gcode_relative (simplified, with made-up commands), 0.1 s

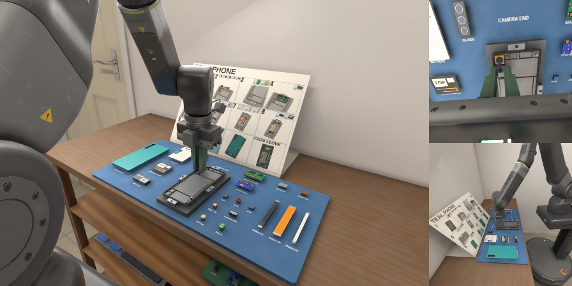R 527 80 44, 0 0 -100, -10 -99 0, 11. Camera 44 -223 384, 80 43 -43, 48 -88 1

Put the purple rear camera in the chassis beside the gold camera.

G91 G1 X0.0 Y0.0 Z0.0 A0.0 B0.0 C0.0 S26.1
